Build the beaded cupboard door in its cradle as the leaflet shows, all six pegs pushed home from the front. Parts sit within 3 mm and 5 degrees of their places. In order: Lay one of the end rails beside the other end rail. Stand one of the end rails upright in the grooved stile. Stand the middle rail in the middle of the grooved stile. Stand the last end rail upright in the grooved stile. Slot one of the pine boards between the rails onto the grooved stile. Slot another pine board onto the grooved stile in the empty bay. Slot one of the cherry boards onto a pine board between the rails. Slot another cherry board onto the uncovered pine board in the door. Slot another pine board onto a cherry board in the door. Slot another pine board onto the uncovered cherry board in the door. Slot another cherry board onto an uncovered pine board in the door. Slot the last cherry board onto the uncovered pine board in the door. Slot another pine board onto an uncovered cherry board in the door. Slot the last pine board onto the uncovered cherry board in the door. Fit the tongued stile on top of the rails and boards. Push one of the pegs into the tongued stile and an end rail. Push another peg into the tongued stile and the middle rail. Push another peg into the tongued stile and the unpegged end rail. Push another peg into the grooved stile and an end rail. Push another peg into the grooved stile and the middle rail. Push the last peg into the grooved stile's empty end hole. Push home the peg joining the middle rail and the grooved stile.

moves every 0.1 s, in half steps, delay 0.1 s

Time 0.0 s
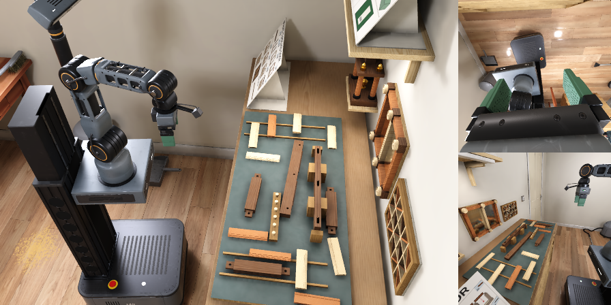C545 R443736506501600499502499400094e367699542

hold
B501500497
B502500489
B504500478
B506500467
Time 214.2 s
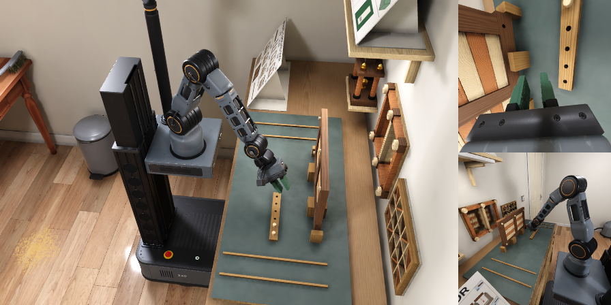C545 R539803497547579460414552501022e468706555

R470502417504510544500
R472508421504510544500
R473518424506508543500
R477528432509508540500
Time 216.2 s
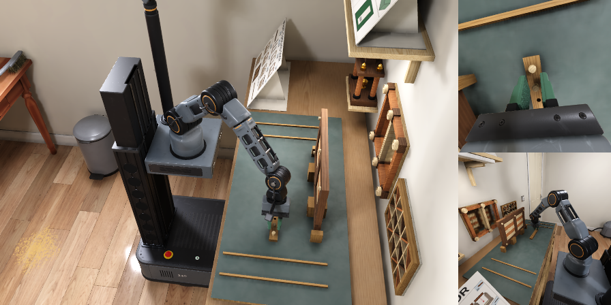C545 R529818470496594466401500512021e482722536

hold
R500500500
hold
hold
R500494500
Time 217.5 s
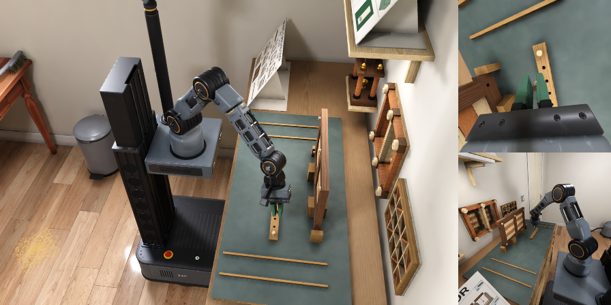C545 R534805478518590460407529524011e474712546

R529508551503524442500
R529510551508526444500
R531512552513524444500
R531512552516524443500
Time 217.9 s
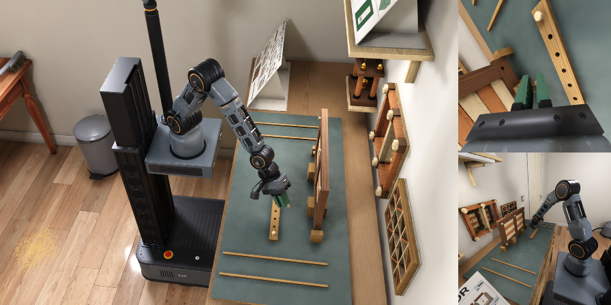C545 R541807489547578458434562542011e472709550

R530514553521522443500
R531514552525518443500
R533514551530516443500
R532514549532516444500
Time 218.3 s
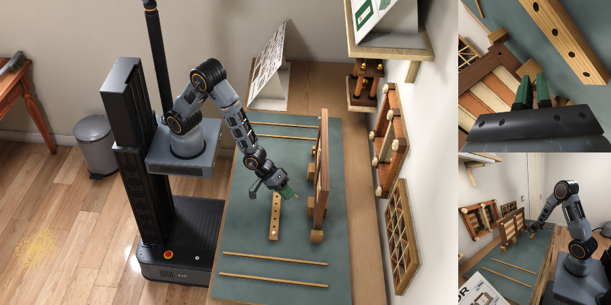C545 R547810501571559462473573563011e475710550

R534514548535514445500
R539512544534510448500
R541510539531506451500
R534508529525502463500
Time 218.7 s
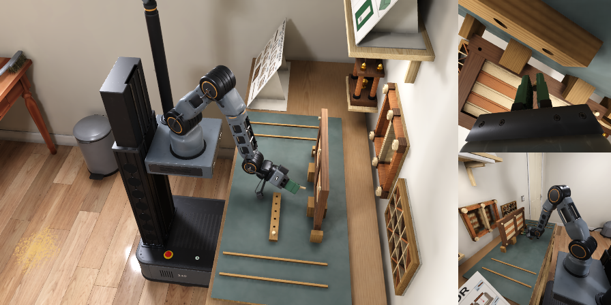C545 R556813511587537468505558581011e484717546

R525506517516500476500
R514502507508500488500
hold
R500500500
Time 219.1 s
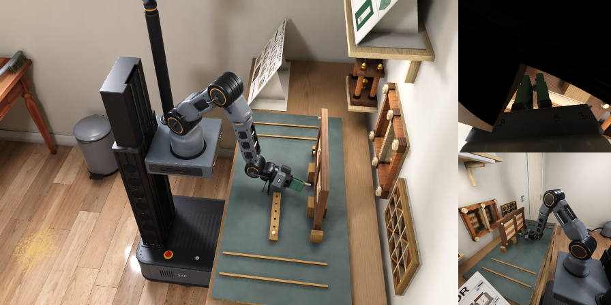C545 R559814513591529471512550586011e488720545

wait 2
R502500499
R508500499
R513500499501500502500
R516500497499498503500
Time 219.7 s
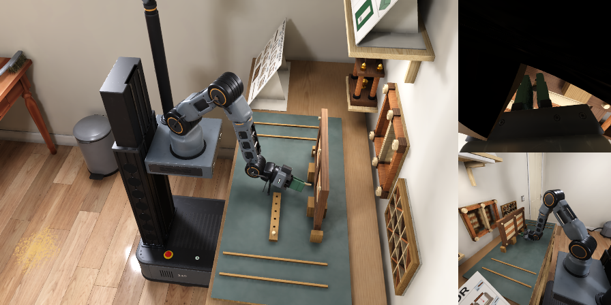C545 R560814513591529471511551586011e488721545

R516500497
R513500499501500502500
R509500500
R506500499
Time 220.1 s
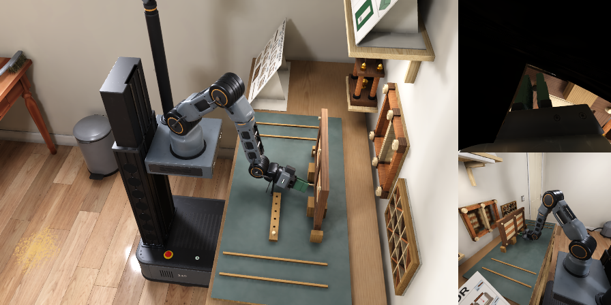C545 R563814512591530471510551586011e489721546

R504500498
hold
hold
R504500500
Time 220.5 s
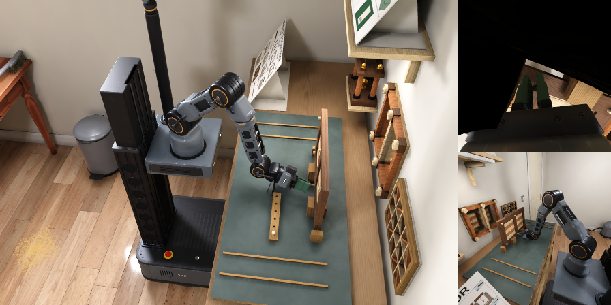C545 R564814512591530471510551586011e489721546

R506500499
R513500499
R516500497
R516500497
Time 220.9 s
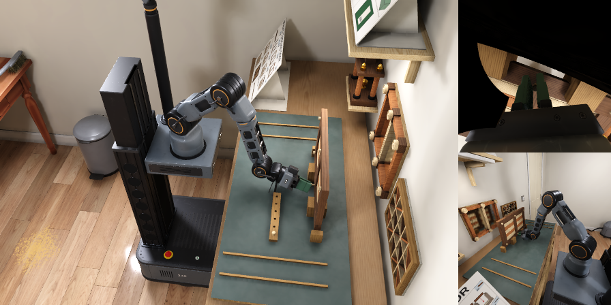C545 R567814512591530471510551586011e490722546

R514500498
R511500500
R506500499500500500510
R506500499500500500508
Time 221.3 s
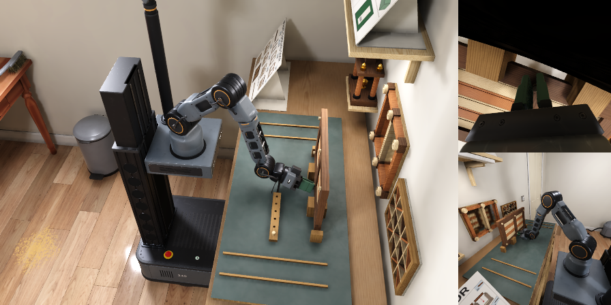C545 R568814512591530471510551586011e491723546

hold
hold
hold
hold
hold
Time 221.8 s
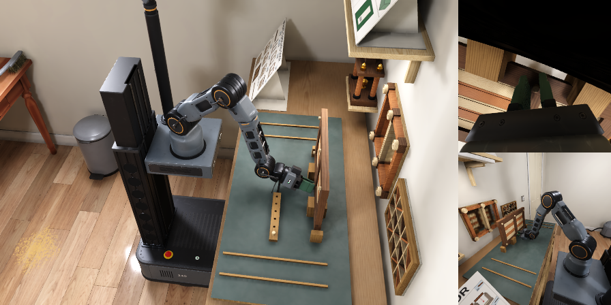C545 R568814512591530471510551586019e491723546

R498500501
R489500500498500501500
R466498497494500507500
R447492488485498515500
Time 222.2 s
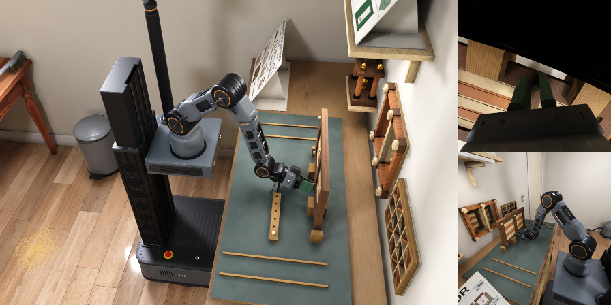C545 R568814512591530471510551585019e491722546

R439488470464496533500
R440486452448492551503
R445484439441484565500
R450484430440478572500
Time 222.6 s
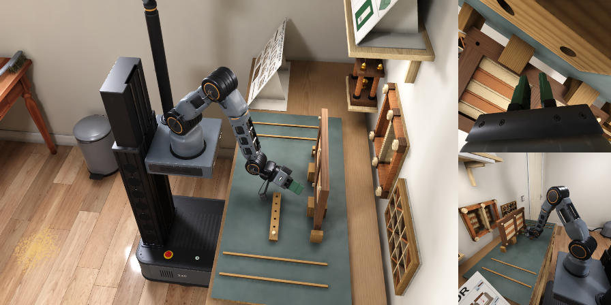C545 R555811506583543464493571570019e481715547

R454486426444472572500
R458486424452466574500
R460488424460462574500
R461488425469460573500
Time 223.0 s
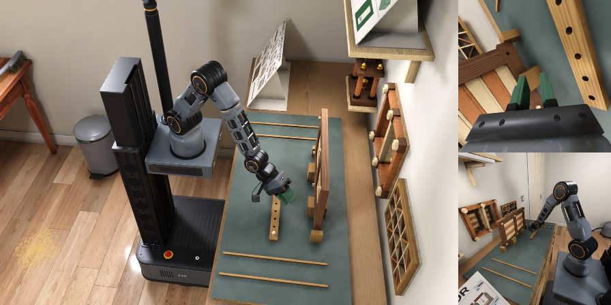C545 R543808487557569455434571525022e473710547

R466492438478464560500
R475494452489470544500
R480496459493472538500
R478500455494468542500
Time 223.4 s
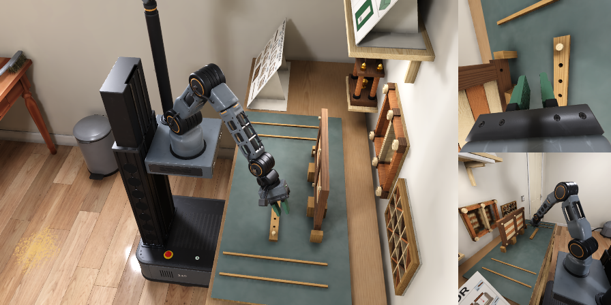C545 R537806476538581456409542498022e473711545

R473506444500458550500
R471514443505456550500
R476520456505466537500
R487518475504480520500
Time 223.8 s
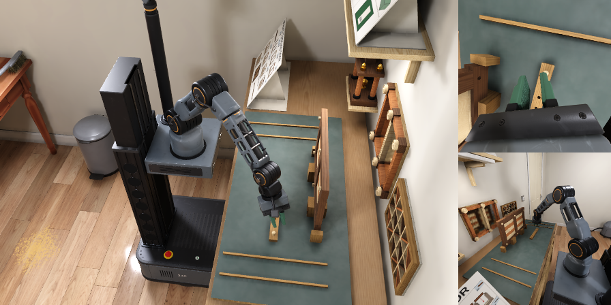C545 R531808463517592465406505467022e476719535

R493508490501492508500
hold
R501500502
hold
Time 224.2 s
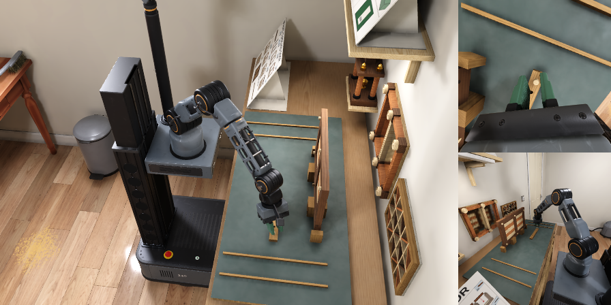C545 R529810461513594468408500461022e477720534

hold
R500506500
R500512500
R502520499
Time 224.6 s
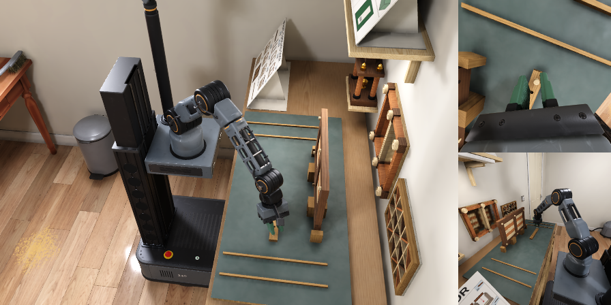C545 R530811461513594467408500461022e477720533

R502524499
R500524500
R500520500
R500514500
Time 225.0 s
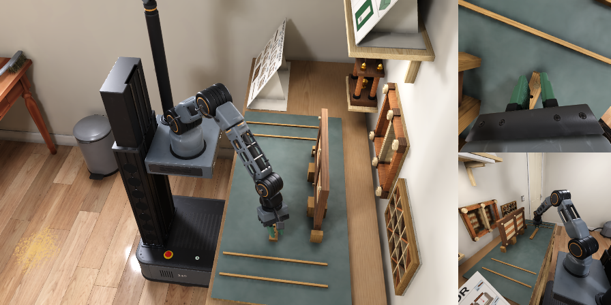C545 R530816461513594467408500461022e478722532

R500508500500500500485
hold
hold
R500500500
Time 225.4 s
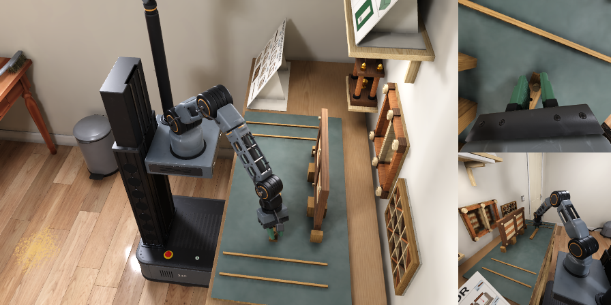C545 R530818461513594468408500461022e479723532

hold
hold
hold
R500494500
